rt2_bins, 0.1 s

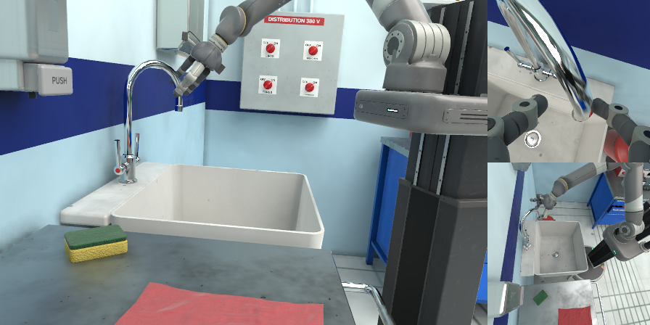R 580 -412 582, 61 -4 -79, -6 -100 0, 54, tips 0 -39 176, 30 122 159, 0 38 178, -30 122 159. Camera 697 800 620, -27 -94 -21, -96 26 6

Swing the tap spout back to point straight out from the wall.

0 123 140 128 128 128 126 166 128 128 128 128 128 128 128 128 128 128 128 128
